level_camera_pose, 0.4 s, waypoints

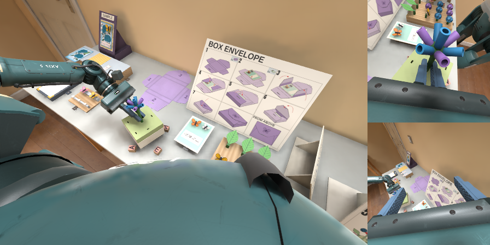R 248 42 255, -40 39 83, 89 -3 45, 110. L -156 439 339, 70 59 -41, -52 1 -86, 10. Base. Head 22 54. Camera 561, 0 81 58, 100 0 0
R562510314460539583589497545110 L461610335570559459448501414010 B500500500 E500500

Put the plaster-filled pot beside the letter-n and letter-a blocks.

R562510313459539583589497545110 L461615335570558459448501414007
